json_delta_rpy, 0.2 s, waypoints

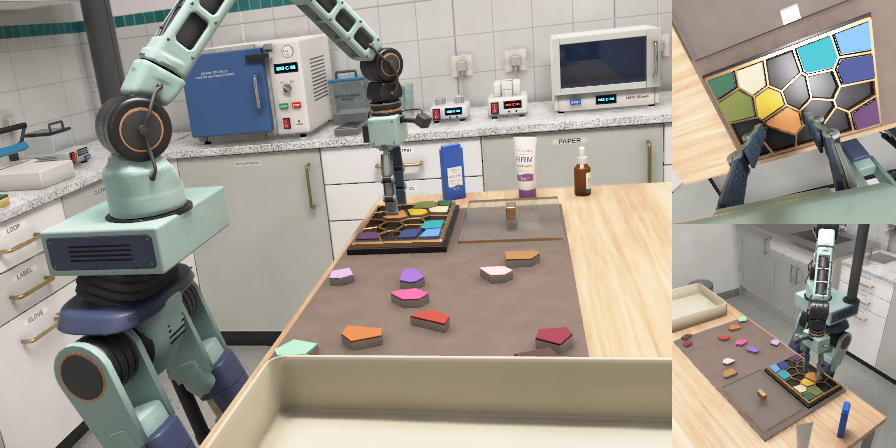R 392 358 71, 1 1 -100, -5 -100 -1, 68. Base. Camera 683 -1064 447, -28 92 -27, 96 25 -12

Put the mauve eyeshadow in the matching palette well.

{"arm": {"position": {"x": -9.5, "y": -60.7, "z": 12.4}, "rotation": {"roll": 0.0, "pitch": 0.0, "yaw": -0.4}}, "base": {"forward": 0.2, "left": -0.1, "turn_left": 0.0}}
